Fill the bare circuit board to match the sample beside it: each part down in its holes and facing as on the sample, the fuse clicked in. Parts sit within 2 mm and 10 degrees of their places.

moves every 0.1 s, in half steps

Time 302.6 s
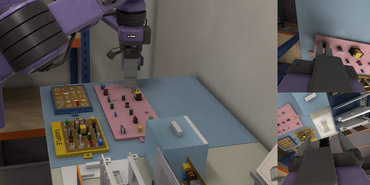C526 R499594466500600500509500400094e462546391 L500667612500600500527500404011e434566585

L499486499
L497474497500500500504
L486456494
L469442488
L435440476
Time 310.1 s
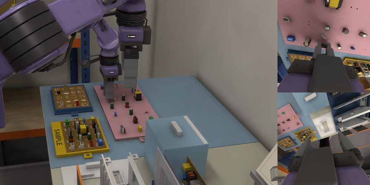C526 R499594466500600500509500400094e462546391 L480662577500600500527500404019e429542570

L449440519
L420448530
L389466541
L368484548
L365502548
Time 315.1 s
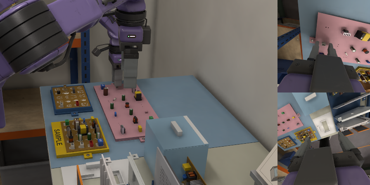C526 R499594466500600500509500400094e462546391 L486663608500600500527500404032e427552586

L500516500
L500522500
L500520500
L500514500
L500508500500502500477
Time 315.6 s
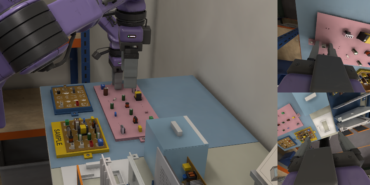C526 R499594466500600500509500400094e462546391 L487667608500600500527500404032e429554586

hold
hold
hold
L500498500
L500488500500500500495
L497474497
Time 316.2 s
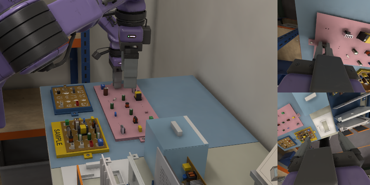C526 R499594466500600500509500400094e462546391 L487666608500600500527500404013e429555586

L489456489
L475442471
L450440443
L425448414
L401466390
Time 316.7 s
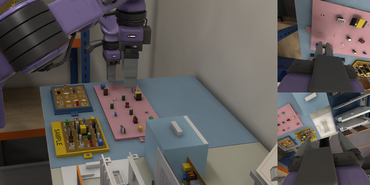C526 R499594466500600500509500400094e462546391 L479656599501600500527500404013e423543582

L387482372
L379492364
L376498361
L379508367
L387518378
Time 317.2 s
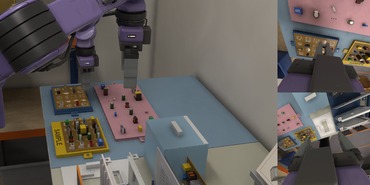C526 R499594466500600500509500400094e462546391 L457655574501600501526500404013e415529568

L410532401
L433540428
L460542458
L480536480500500500500
L492524491
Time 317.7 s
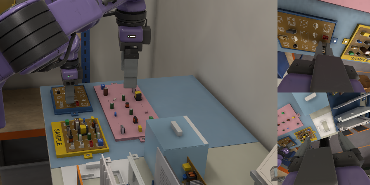C526 R499594466500600500509500400094e462546391 L447662562500600500527500404013e417528560

hold
hold
L500502500
hold
hold
hold
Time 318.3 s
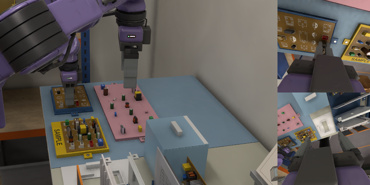C526 R499594466500600500509500400094e462546391 L447663562500600500526500404013e419529559

hold
L500500500500498500500
L500502500
L500504500
L500508500
L500508500
L500508500
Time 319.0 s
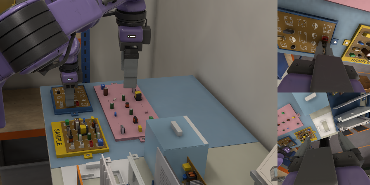C526 R499594466500600500509500400094e462546391 L447664562500600500527500404013e420529559

L499506501
hold
hold
hold
L499500499500500500510
L500500500500500500504
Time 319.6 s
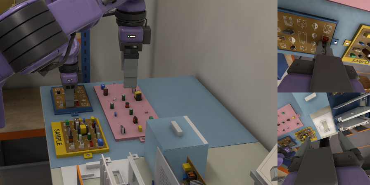C526 R499594466500600500509500400094e462546391 L447665562500600500527500404018e420530560

hold
L500500500
hold
L500492500
L501482499
L511468500
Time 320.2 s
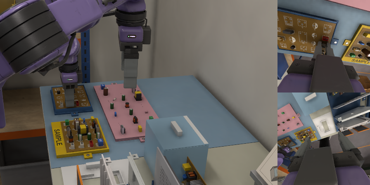C526 R499594466500600500509500400094e462546391 L447664562500600500527500404017e420529559

L525458500
L558458502
L589464503
L623476503e530524513
L644488505500500500513e549544513
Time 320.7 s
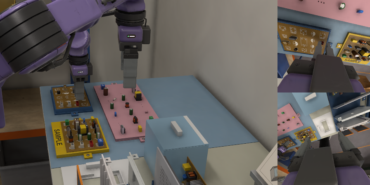C526 R498594466500600500509500400094e462546391 L458657563500600500527500404017e418528560

L647500505
L636508505
L605516504
L574522501
L542524501
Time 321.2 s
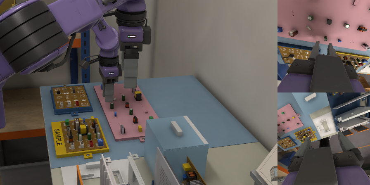C526 R499594466500600500509500400094e462546391 L482658563500600500527501404030e428538561

L520520500
L507514502
hold
hold
hold
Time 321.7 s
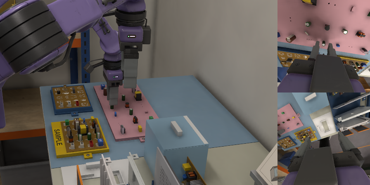C526 R499594466500600500509500400094e462546391 L484661564500600500527500404030e431541561

hold
L499508499
L499516499
L499522499
L500522500
hold
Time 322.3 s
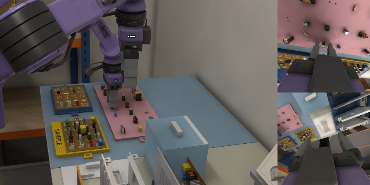C526 R499594466500600500509500400094e462546391 L484664563500600500527500404030e432543561

L499508501
hold
hold
hold
L500500500500502500478
hold
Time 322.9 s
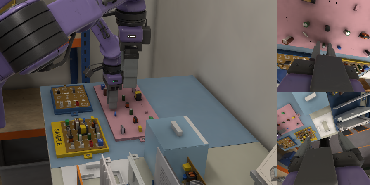C526 R499594466500600500509500400094e462546391 L484665564500600501527500404012e432543561

hold
hold
L500498500500500500496
L500488500
L497474500
L489456503
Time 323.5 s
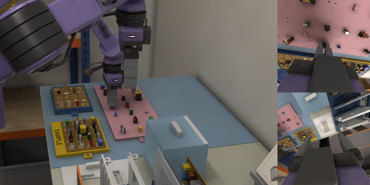C526 R499594466500600500509500400094e462546391 L484664563500600501527500404011e432543561

L476442507
L452442513
L425448520
L392466530
L369482535499500501500
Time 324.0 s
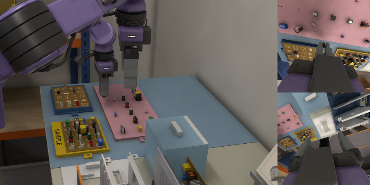C526 R499594466500600500509500400094e462546391 L475654566501600501527500404011e422533563

L367502535
L379516531
L406530524
L436540517
L463540511
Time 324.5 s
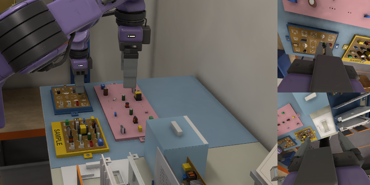C526 R498594466500600500509500400094e462546391 L453657572501600500527500404011e414527567

L482536504
L493524501
hold
hold
hold
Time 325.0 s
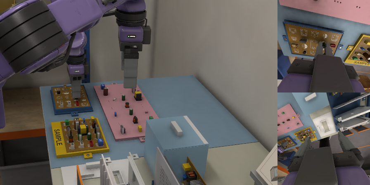C526 R499594466500600500509500400094e462546391 L451661572500600500527500404011e417530567

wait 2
L499502501
L499506501
L499508501
L500510500
L500510500
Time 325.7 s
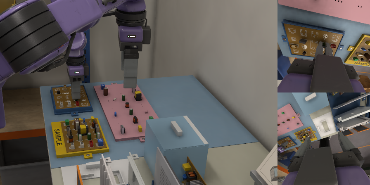C526 R499594466500600500509500400094e462546391 L451663573500600500527500404011e418530568

hold
hold
hold
L500502500500500500510
L500502500499500501504
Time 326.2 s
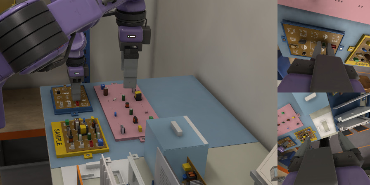C526 R499594466500600500509500400094e462546391 L451663572500600500527500404020e418531568

L500500500
L500492500
L500484500
L503474500
L510468499
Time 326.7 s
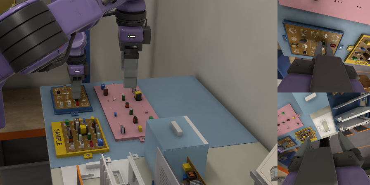C526 R499594466500600500509500400094e462546391 L451661573500600500527500404015e417530568

L530468496
L558472494
L596480490
L629490486501500501517
L654496481
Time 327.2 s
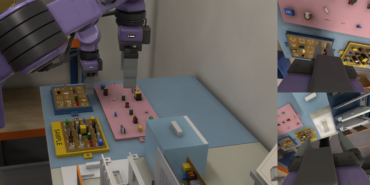C526 R498594466500600500509500400094e462546391 L466657571499600500527500404031e419531566

L667500480
L662504480
L646512481
L611520485
L578528488
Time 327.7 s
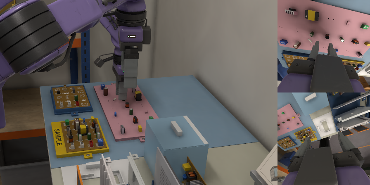C526 R499594466500600500509500400094e462546391 L494658568498600500527501404032e433544564

L545528495
L523524498500500497500
L508516500
hold
hold
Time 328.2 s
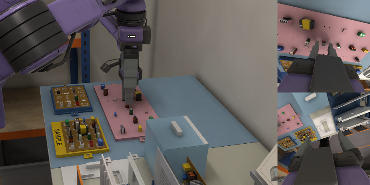C526 R499594466500600500509500400094e462546391 L498662567500600500527500404032e436550563

hold
hold
L500508500
L500516500
L500522500
L500522500
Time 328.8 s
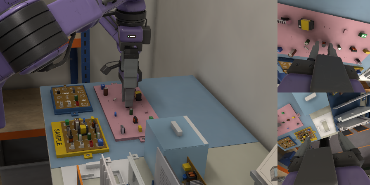C526 R499594466500600500509500400094e462546391 L498664567500600500527500404032e437551563

L500516500
L500508500500500500475
hold
hold
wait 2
L500488500
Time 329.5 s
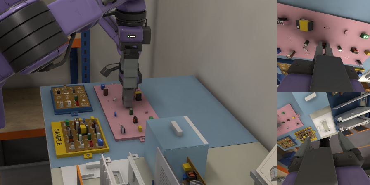C526 R499594466500600500509500400094e462546391 L498666567500600500527500404013e438552563

L497476500
L484456501
L465442501
L425440500
L388448503
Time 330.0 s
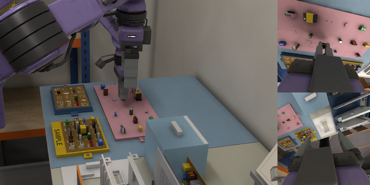C526 R499594466500600500509500400094e462546391 L492657567500600500527500404013e433545563

L353466504
L330482506
L317492504
L313500506
L319508503
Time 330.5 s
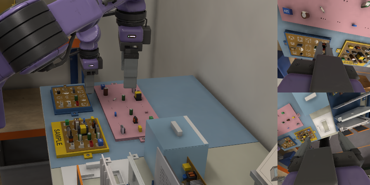C526 R499594466500600500509500400094e462546391 L460654568500600500527500404013e417529563

L332518502
L364530501
L401540501
L442540501
L472536502
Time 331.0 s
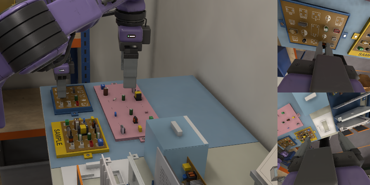C526 R499594466500600500509500400094e462546391 L438660569500600500527500404013e412525564

L490524501
hold
hold
hold
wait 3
L500502500500498500500
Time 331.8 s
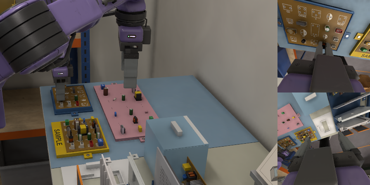C526 R499594466500600500509500400094e462546391 L438662569500600500527500404013e414527565

L500504500
L500508500
L500510500
L500510500
hold
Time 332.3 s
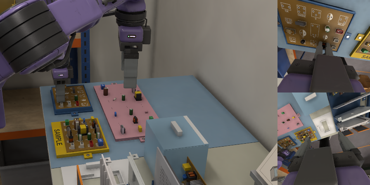C526 R499594466500600500509500400094e462546391 L438664569499600500527500404013e416528565

hold
hold
L500502500500500500510
L500502500500500500505
L500500500
L499492501
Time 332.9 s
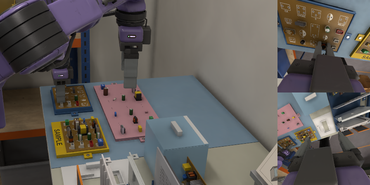C526 R499594466500600500509500400094e462546391 L438664569500600500528500404018e416528565

L499484499
L501472499
L507462496500496500500
L521462488500486500500
L543466475500472500500
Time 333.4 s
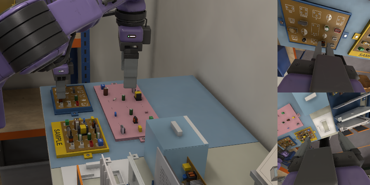C526 R499594466500600500509500400094e462546391 L438659568500600500529500404018e412525563

L571478459500454500500
L590488446500444500500e532512455
L576496452499452499500e530514482
Le514512520
L520500486e499510551
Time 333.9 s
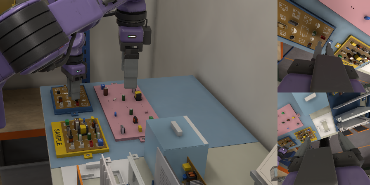C526 R499594466500600500509500400094e462545391 L452656560500600500555501417018e415526558

Le490510571
Le486514578
L501500501500500500500e485518585
Le483524589
Le480532597
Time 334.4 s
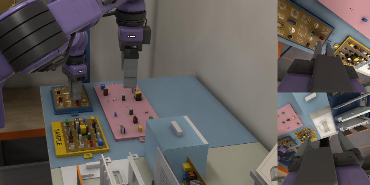C526 R499594466500600500509500400094e462546391 L452656560500600500557500418018e413528572

Le477542603
Le473552610
Le470566613
L516500493501490499509e483570595
L557500470501464499500e528554534
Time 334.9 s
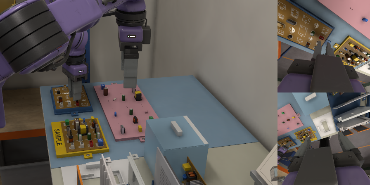C526 R499594466500600500509500400094e462546391 L452657560500600500557500418027e408538592

L603500445501436499500e574534470
L636498421500416500500e604520418
L650500407500406500500e610520396
L656500402499404499500e605528384
L654500403500402497500e597538381
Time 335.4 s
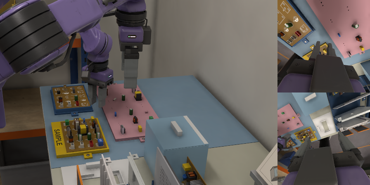C526 R499594466500600500509500400094e462545391 L475657547499600501589501455027e425544581

L653498405500404497500e587548382
L646500409500408497500
L631506417497418497500
L610512429497432497500
L580520447499450496500
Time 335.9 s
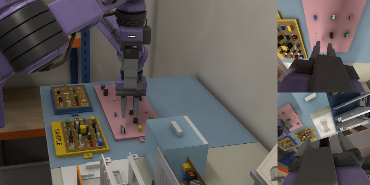C526 R499594466500600500509500400094e462545391 L502657531499600501599501512027e440555561

L554526464500466497500e527556459
L531526481500480497500
L516522490
L507514499
L503508500
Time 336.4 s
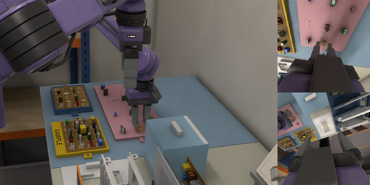C526 R499594466500600500509500400094e462546391 L509662527500600500596500527027e443563555

hold
hold
hold
L499508501
L499516501
L497522500
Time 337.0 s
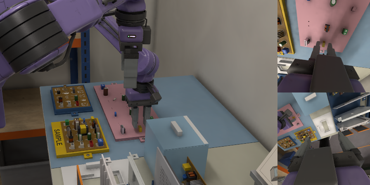C526 R499594466500600500509500400094e462546391 L509663527500600500596500527027e444563555

L500522500
hold
L500508500500502500480
hold
hold
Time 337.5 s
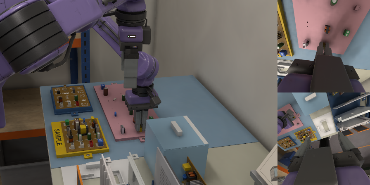C526 R499594466500600500509500400094e462546391 L509666527500600500596500527008e444565555

L500502500500500500500
L500500500
L500490500500500500497
L499476501
L491456508
L481442521
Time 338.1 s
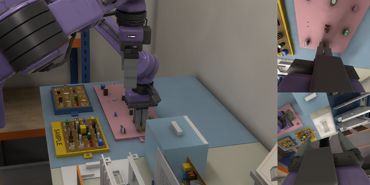C526 R499594466500600500509500400094e462546391 L509663527500600500596500526008e444563555

L465438545e468436545
L447448569e458430563
L424464596e446428580
L406480619e436430590
L392492633e428436595
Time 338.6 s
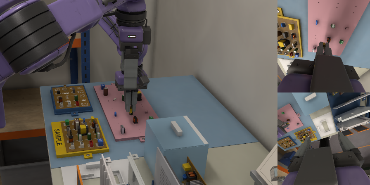C526 R499594466500600500509500400094e462546391 L499654540501600500596499527008e435550566

L386498638e419444598
L383500641e414454595
L383500641e407462593
L383502641e401470590
L383502641e395476588
